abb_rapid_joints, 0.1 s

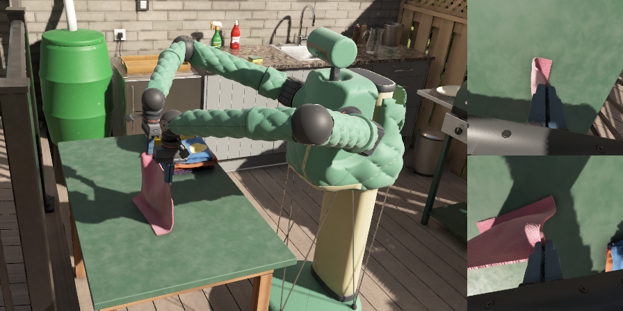R joints 111 39 -109 105 -80 78 63, 780 -136 1032, 7 0 -100, -1 -100 0, 3. L joints 118 33 -118 104 -74 71 -27, 780 102 1033, 7 0 -100, 100 0 7, 2. Torso joints 625. Base. Camera 1232 1521 1856, -40 -81 -44, -91 41 7
T_ROB_R: MoveAbsJ [111.1,38.8,-109.4,104.9,-80.0,78.3,63.2], vmax, fine, tool0;
T_ROB_R: g_MoveTo 2.5;
T_ROB_L: MoveAbsJ [117.6,33.4,-118.0,104.0,-74.3,71.5,-26.7], vmax, fine, tool0;
T_ROB_L: g_MoveTo 2.4;
Set_torso [624.5];
Set_base [0.0,0.0,0.0];

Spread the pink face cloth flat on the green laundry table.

T_ROB_R: MoveAbsJ [111.0,40.0,-110.8,109.4,-82.5,76.4,66.6], vmax, fine, tool0;
T_ROB_R: g_MoveTo 1.9;
T_ROB_L: MoveAbsJ [117.5,34.5,-119.2,108.8,-78.0,69.3,-23.0], vmax, fine, tool0;
T_ROB_L: g_MoveTo 0.0;
Set_torso [623.4];
